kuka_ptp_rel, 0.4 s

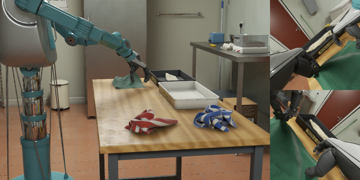R joints 65 11 -90 48 47 -39 48, 609 -88 33, -3 3 -100, 99 16 -3, 59, tips 15 10 124, 22 84 125, 4 84 125. L joints 41 6 -36 65 18 -55 25, 600 77 72, 3 -14 -99, -99 15 -5, 0, tips 16 -45 123, 21 -55 126, 4 -51 123. Torso joints 458. Base. Camera 305 -2220 437, 13 97 -21, 99 -13 -1

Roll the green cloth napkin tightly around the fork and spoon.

R: PTP_REL {A1 -1.38, A2 -0.66, A3 -0.67, A4 0.39, A5 -5.64, A6 0.07, A7 5.23}
R: GRIP(59.8)
